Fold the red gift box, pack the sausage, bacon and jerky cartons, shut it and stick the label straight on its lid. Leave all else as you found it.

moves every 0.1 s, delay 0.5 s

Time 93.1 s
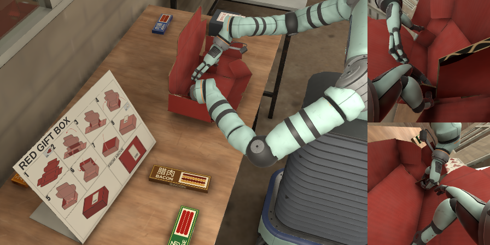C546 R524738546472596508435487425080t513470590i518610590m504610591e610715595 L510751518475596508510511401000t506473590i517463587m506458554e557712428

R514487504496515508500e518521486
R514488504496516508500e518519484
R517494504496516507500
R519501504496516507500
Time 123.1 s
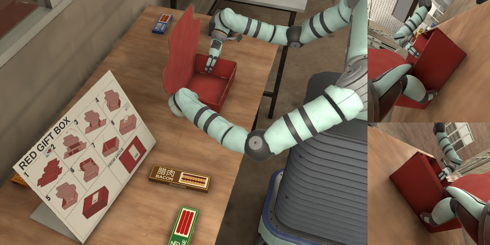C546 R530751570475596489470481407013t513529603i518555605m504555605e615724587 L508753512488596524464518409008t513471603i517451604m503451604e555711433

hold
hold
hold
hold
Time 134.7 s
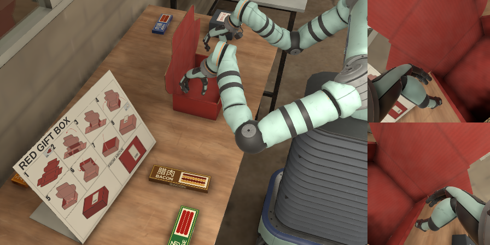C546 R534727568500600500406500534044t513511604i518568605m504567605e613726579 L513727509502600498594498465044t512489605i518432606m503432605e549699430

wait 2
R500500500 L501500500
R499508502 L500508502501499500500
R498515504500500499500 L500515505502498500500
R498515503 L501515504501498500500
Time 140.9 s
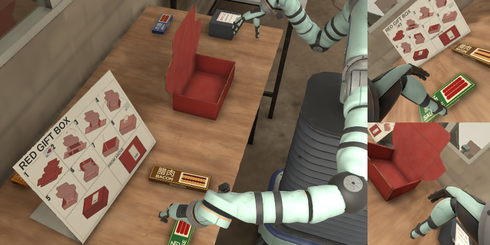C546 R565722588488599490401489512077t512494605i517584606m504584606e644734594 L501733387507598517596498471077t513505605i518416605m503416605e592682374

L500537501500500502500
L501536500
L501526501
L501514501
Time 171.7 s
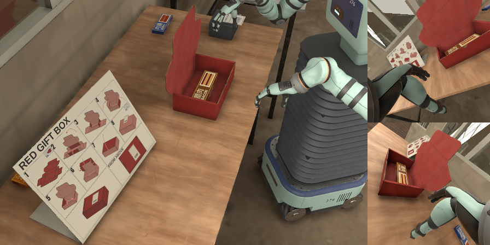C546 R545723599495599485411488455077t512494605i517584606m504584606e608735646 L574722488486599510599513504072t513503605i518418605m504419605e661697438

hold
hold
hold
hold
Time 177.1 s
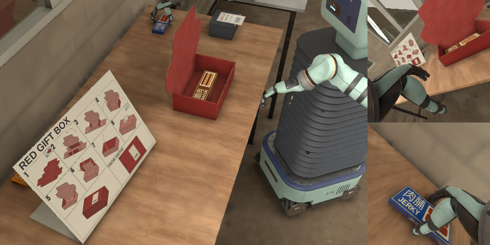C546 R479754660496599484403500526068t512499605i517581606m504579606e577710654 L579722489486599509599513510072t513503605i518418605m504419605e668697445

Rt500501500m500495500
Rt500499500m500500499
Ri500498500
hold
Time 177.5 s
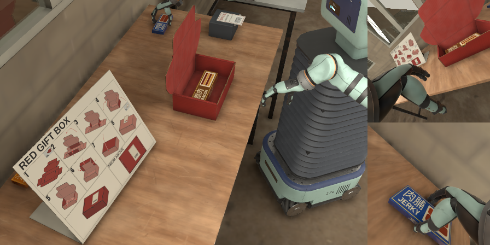C546 R479754660496599484403500526059t513504605i517578606m504574606e577710654 L579722489486599509599513510072t513503605i518418605m504419605e668697445

hold
Ri500498499
hold
Ri501497500
Ri501495500
Ri500495500
Ri500501500
Rt500507500i500498500m500498500
Rt501514500i500494500m500496500
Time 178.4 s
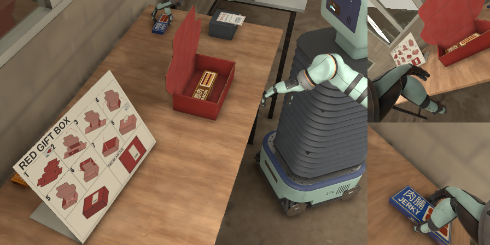C546 R479754660496599484403500526056t513504605i517573605m504572605e577710654 L579722489486599509599513510072t513503605i518418605m504419605e668697445

Rt501518499i500489499m500494500
Rt501516499
Rt501516498i499488499m500493499
hold
hold
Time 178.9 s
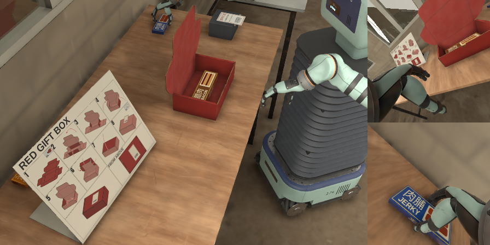C546 R479754660496599484403500526053t512505605i518571605m504571605e577710654 L579722489486599509599513510072t513503605i518418605m504419605e668697445

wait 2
R501495500
R501490500
R502480500
R502469500
R510466493500497500500
R527471481500492501500
R538476474500488502500
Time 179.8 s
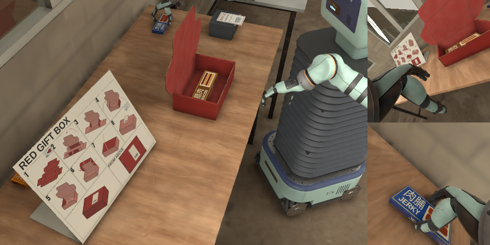C546 R479753660496599484403500526051t513506604i517570605m504570605e577710654 L579722489486599509599513510072t513503605i518418605m504419605e668697445

R541477473500487502500
R541478472499487502500
R541479470499486501500
R540480470499486501500
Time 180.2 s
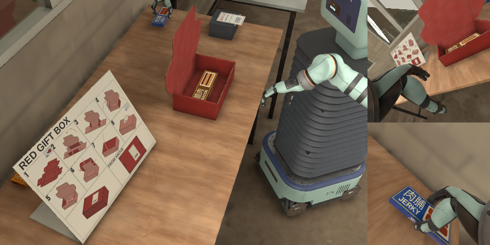C546 R480742659496599484403500524051t513506604i517569605m504570605e578710656 L578722489486599509599513510072t513503605i518418605m504419605e668697445

R540481469499486501500t500517499i500489499
R541482468500486501500
R540484467500486502500e511509499
R539487464499486502500e510509496
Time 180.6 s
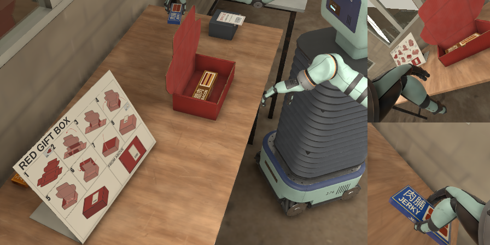C546 R497732647494598483400495507050t513506604i517569605m504570605e589722658 L579722489486599509599513510072t513503605i518418605m504419605e668697445

R538491462499487501500e509507497
R537494461499487501500e508506496
R536497460499487501500e507507493
R535500459500487501500e506508489
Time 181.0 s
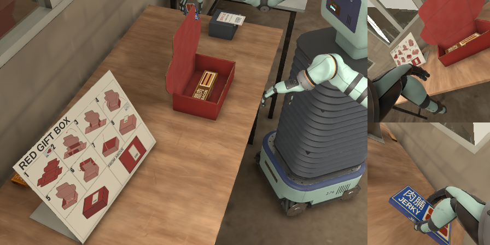C546 R514724633494598483401492486051t512506604i518569605m504570605e597727660 L579722489486599509599513510072t513503605i518418605m504419605e668697445

R533503458500488501500e507509486
R525504467499491501500e506508488
R512501485e502504494
R504499497
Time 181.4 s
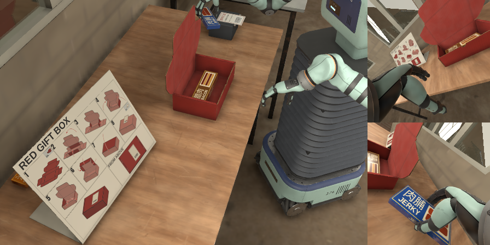C546 R530720617494598482406488468050t512506605i518569605m504570605e602730659 L579722489486599509599513510072t513503605i518418605m504419605e668697445

hold
hold
hold
hold
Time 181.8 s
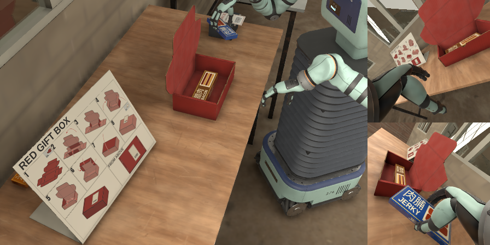C546 R543722600494598481413486453051t512506605i518569605m504570605e605734654 L579722489486599509599513510072t513503605i518418605m504419605e668697445

R500499500
hold
hold
hold
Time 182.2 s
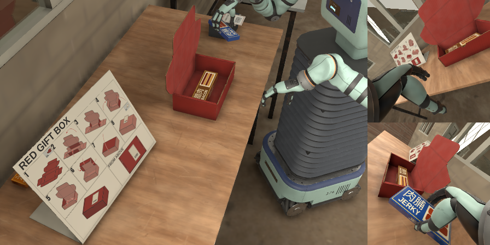C546 R544722599495598481413486452051t512506605i518569605m504570605e605734653 L579722489486599509599513510072t513503605i518418605m504419605e668697445

B500502498
B501510490
B502520479
B503530469
B504540459
B505548451
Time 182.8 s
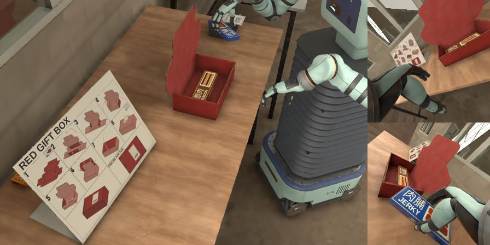C546 R544722599495598480413486452051t512506605i518569605m504570605e605734653 L579722489486599509599513510072t513503605i518418605m504419605e668697445

B506555444
B508560438
B509563434
B508565433
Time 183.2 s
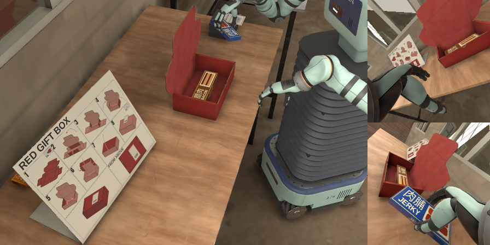C546 R547722599494598480411486457051t512506605i518569605m504570605e611734649 L575722488487599510599513504072t513503605i518418605m504419605e662697438

B508566432
B508564434
B508560439
B507555444
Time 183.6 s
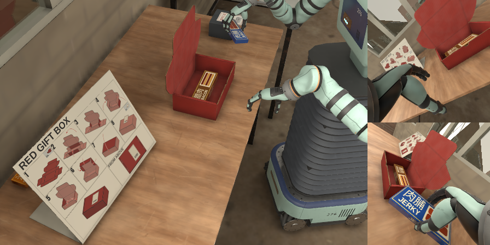C546 R556722596490598482405486473051t512506605i518569605m504570605e627734634 L565722481488599512598513487072t513503605i518418605m504419605e642697418

B506548450
B504539459
B503530469
B502520479
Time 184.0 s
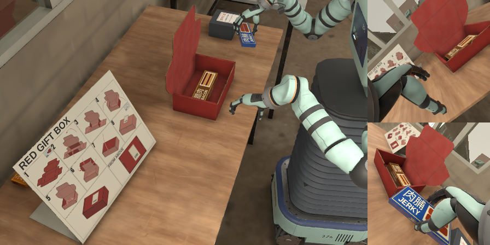C546 R566722589487598485401486493051t512506605i518569605m504570605e644734613 L551722475491599515594513467072t513503605i518418605m504419605e613697398

B501510489
hold
hold
hold
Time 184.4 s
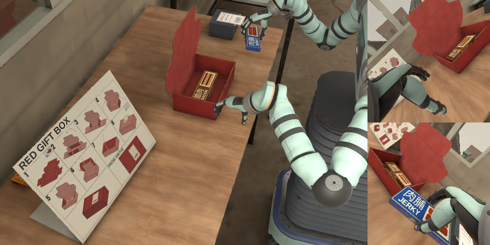C546 R572722584485598487401486508051t512506605i518569605m504570605e653734595 L539723473494599516587513453072t513503605i518418605m504419605e589697388

hold
hold
hold
Rt502517499
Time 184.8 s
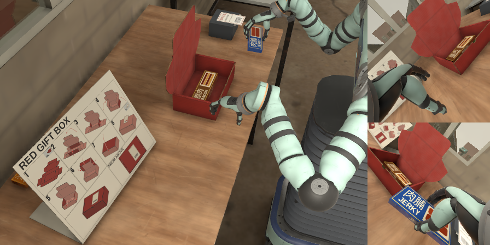C546 R573722583484598487402486513051t512506605i518569605m504570605e655734591 L537722473494599516585513450072t513503605i518418605m504419605e583697386

hold
hold
R484499485499503498500
R467500471498506497500e461498485
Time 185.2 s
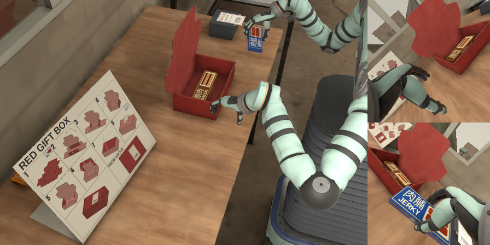C546 R574722583484598487402486512051t512506605i518569605m504570605e655734591 L537722474494599516585513450072t513503605i518418605m504419605e583697386

R461501466499506496500e456497479
R461501465499506496500
R462500465498507497500
R462500465498507497500
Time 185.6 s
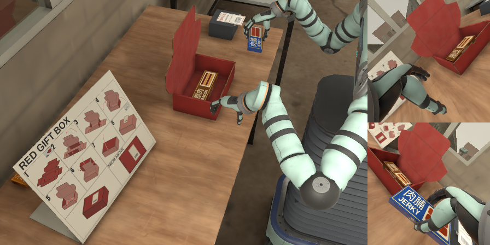C546 R574722583484598487402486512051t513506605i518569605m504570605e655734591 L537722474494599516585513450072t513503605i518418605m504419605e583697386

R462500465498507497500e463484482
R462501466498506497500e465479491
R462502466499504498500e467474498
R463503467499503500500e470474496
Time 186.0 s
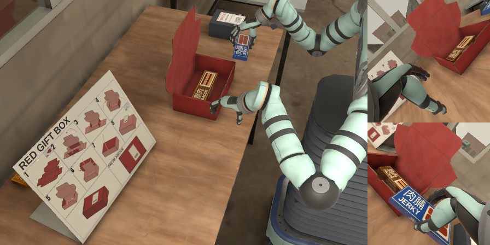C546 R557723569490599486403493521050t513506605i518569605m504570605e637733583 L536722474494599516586513450072t513503605i518418605m504419605e583697386

R466506470499501501500e474475497
R472513474e480481495
R484528485e495496496
R496540495e507508500
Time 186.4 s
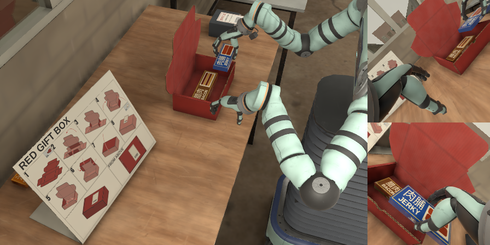C546 R540725554494599484405499531050t513506605i518569605m504570605e620726576 L537722473494599516586513450072t513503605i518418605m504419605e583697386

R501533501
R502519502
R502510501t500517498
R501504500
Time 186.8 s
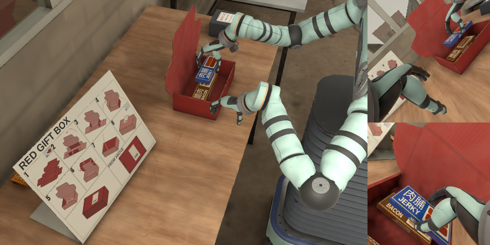C546 R524729541495599484406501533050t513506605i518569605m504570605e609715574 L537722473494599516586513450072t513503605i518418605m504419605e583697386

R501500500
hold
hold
hold
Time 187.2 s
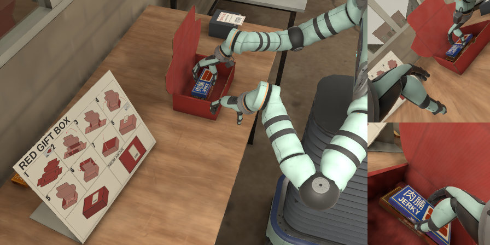C546 R523743540494599484406500533050t513506605i518569605m504570605e611718574 L537722474494599516585513450072t513503605i518418605m504419605e583697386

hold
hold
R502498501
hold
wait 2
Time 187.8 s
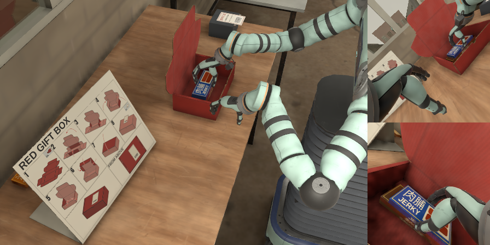C546 R523744540494599484406500533050t512506604i518569605m504570605e612719574 L537722473494599516585513450072t513503605i518418605m504419605e583697386

Rt500509500i500495500m500497500
Rt500501500i500499500m500499500
Rt500499500i500501500m500501500
R501499501t500499500i500502500m500502500
Rt500498500i500502500m500502500
Rt500498500i500503500m500503500
Rt500492500i500509500m500509500
Ri500510500m500509500
R501498500t500495500m500507500
hold
Rt501501500
hold
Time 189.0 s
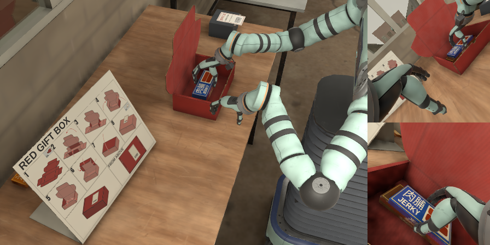C546 R523744540494599484406500533058t512502604i518573606m504573605e612719574 L537722473494599516585513450072t513503605i518418605m504419605e583697386

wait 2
R501487501
R501467501
R504457503
R509460506
R518471515
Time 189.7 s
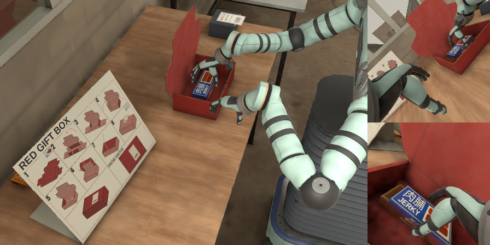C546 R523744540494599484406500533072t513497604i518582606m504582605e612719574 L537722473494599516585513450072t513503605i518418605m504419605e583697386

R529485525
R535493532501498501500e525513526
R537496534502496502500e529511530
R537497533502495502500
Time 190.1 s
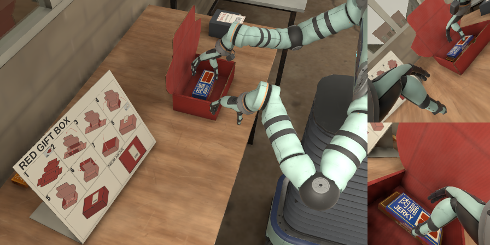C546 R523733541494598484406500533072t513497604i518582606m504582605e610717574 L537722473494599516585513450072t513503605i518418605m504419605e583697386

R538497533502495502500
R538497533502495502500
R537497533503494502500
R537496533503494502500
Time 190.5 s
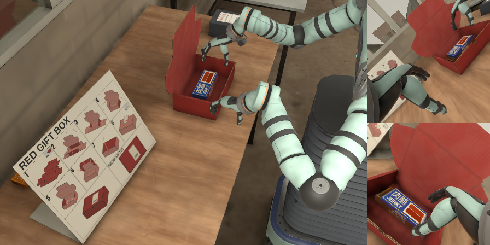C546 R534725550493598484405498532072t513497604i518582606m504582605e616720581 L537722473494599516585513450072t513503605i518418605m504419605e583697386

R538496533502494502500
R537497533502495501500e544499520
R537497533502495502500e545498516
R529497525502496502500e536498511
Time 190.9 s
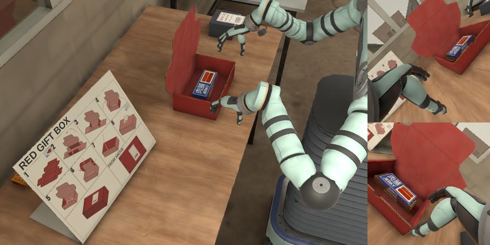C546 R550724564489598486403493525072t513497604i518582606m504582605e632724593 L537722473494599516585513450072t513503605i518418605m504419605e583697385

R514498512501498500500
hold
hold
hold
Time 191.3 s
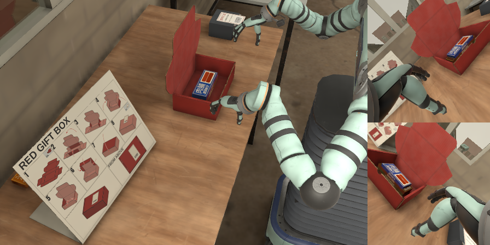C546 R566722578487599489402488516072t513497604i518582606m504582605e651724603 L537722474494599516585513450072t513503605i518418605m504419605e583697386

R502499500
R501498501499500501500t500503500i500498500m500497500 L500498500501500500500t500497500i500504500m500503500
R491495504493502502500t500509500i500492500m500492500 L490494503507498497500t500492500i500509500m500508500
R481491508486505503500t500512500i500489500m500488500 L479491505513496494500t500488500i500513500m500512500
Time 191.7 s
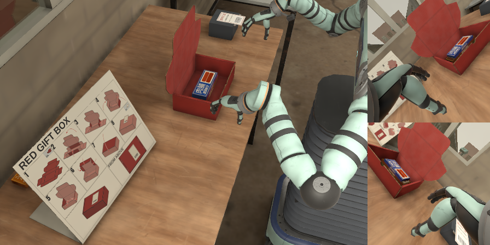C546 R574722585485598490402487512072t513497604i518582606m504582605e660724606 L537722474494599516585513450072t513503605i518418605m504419605e583697386

R476490510483506503500t500512500i500489500m500488500 L474490506516495493500t499489500i500513500m500512500
R476490509483506504500t500511500i500489500m500488500 L473490506517494493500t499489500i500512500m500512500
R478490509483506505500t500509500i500489500m500495500e484505491 L474489506516494493500t500490500i500505500m500505500
R478489509483506505500t500503500i500495500m500495500e484505490 L475489506516495493500t500497500i500505500m499505500
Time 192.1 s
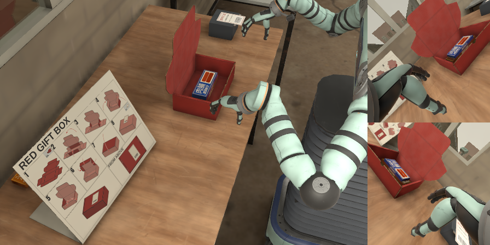C546 R573722585485598490402486512071t513498604i518582606m504581605e661724606 L536722474494598517585513450071t513503605i518419605m504419605e583697386

R478489509483506504500t500503500i500496500m500496500e483503491 L476490507517495493500t500497500m499503500
R478490510483506504500i500497500m500498500 L475490507516494494500i500502500m500502500
R477491509483506504500t500511498i500491498m500496499 L475490506516494493500t501488498i500507499m500504499
R477491509483506504500t500501500i500498500m500499500 L475490507516494493500t500498500i500501500m500501500
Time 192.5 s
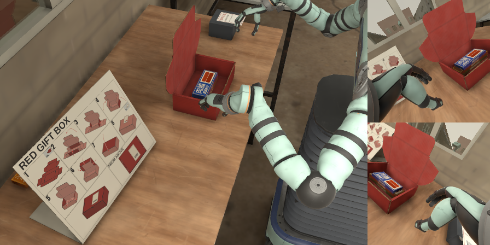C546 R563718588479592468404486523044t513511605i518568606m504567605e655724605 L526718477503593538590514459044t513490605i518434605m504433606e582699388

R478490509483506504500i500502500 L475490507516494494500i500499500
R478490509483507504500 L476490507517495494500
R478491508484507505500t500498500 L476491507517495493500
R477491508484506504500e479499487 L475490507516494493500
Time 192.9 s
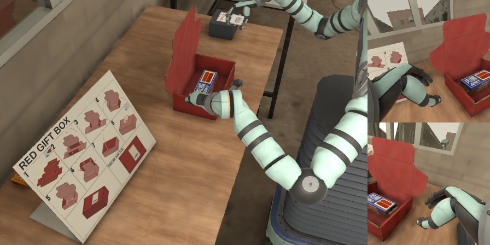C546 R553714592470580447407488535033t513516605i518561606m504562605e648725602 L515714481509580559595511470034t513485605i518439605m503438605e579703393

R473488510486505503500 L471489509512495495500
R471488509490504503500 L470488510509496496500
R482492506495503502500 L482492507505498498500
R495496502
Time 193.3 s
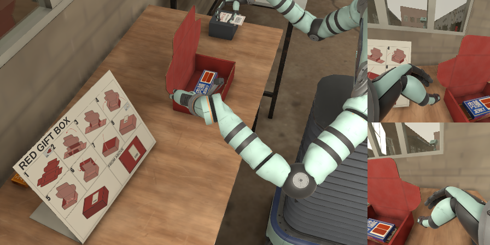C546 R542710596461561431411494545030t513518605i518560605m504561605e640724599 L503710485513561578598506479030t513482605i518440605m503439605e575707400

hold
L502497499
hold
hold
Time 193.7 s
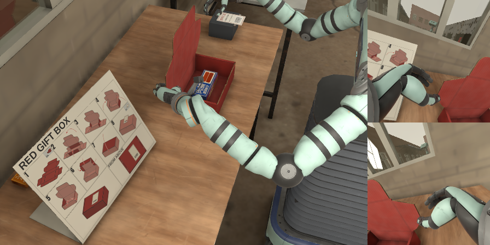C546 R529705600453543423415500552031t513517604i518561605m504561605e630721595 L490705489512543589599500486031t513482605i518439605m503439605e569707410

hold
L501499500
R501498499 L500499500
hold
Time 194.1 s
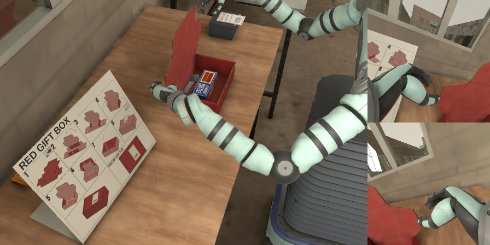C546 R528704600452542423415500553031t513517604i518561605m504561605e629721595 L489704490512542590599500487031t513482605i518439605m503439605e568707412

hold
hold
R496503492 L503502511
R491508483 L504507521e498508516
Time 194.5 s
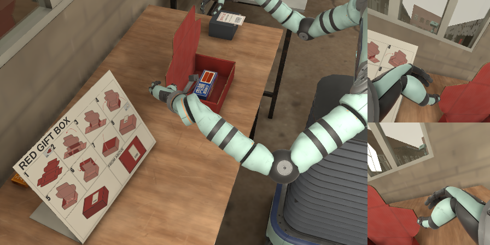C546 R528704600452542423415500553031t513517604i518561605m504561605e629721595 L488704490512542590599500487031t513482605i518439605m503439605e568707412

R489510480 L504509524
R489510480 L504509524
R489509479 L504509524
R490508481 L504508522
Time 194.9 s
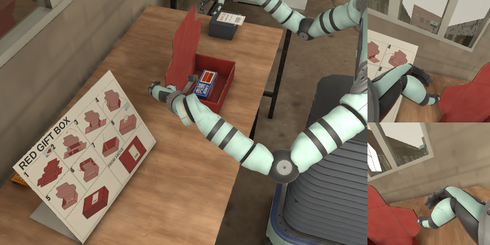C546 R527705600452543423415500553031t513517604i518561605m504561605e629721595 L488705491512543590599500487031t513482605i518439605m503439605e568707412

R494504488 L503504513
R499500496 L502500504
hold
hold
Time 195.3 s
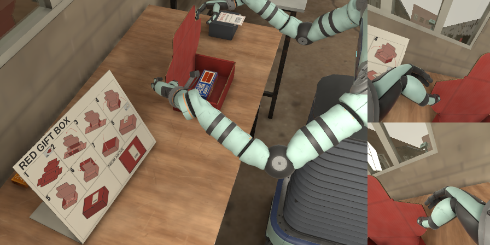C546 R522710591452543423415500553031t513517604i518561605m504561605e626723590 L490710501512543590599500487031t513482605i518439605m503439605e568710418

hold
hold
hold
hold
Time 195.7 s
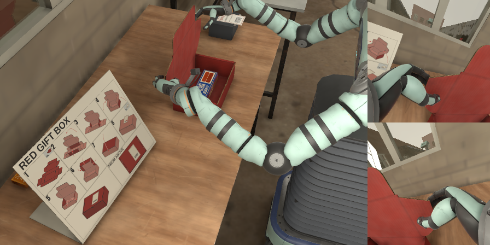C546 R519712587452543423415500553031t513517604i518561605m504561605e625724587 L490712506512543590599500487031t513482605i518439605m503439605e567712422

hold
Rt500505500i500495500m500495500 Lt500494500i500504500m500505500
hold
Rt500505500i500495500m500495500 Lt500494500i500504500m500506500
Rt500504500i500495500m500495500 Lt500495500i500504500m500506500
Rt500504500i500495500m500495500 Lt500496500i500504500m500506500
Ri500495500m500495500 Lt500495500i500504500m500506500
Rt500504500i500494500m500495500 Lt500495500i500504500m500506500
Rt499504500i500494500m500495500 Lt500495500i500504500m500506500
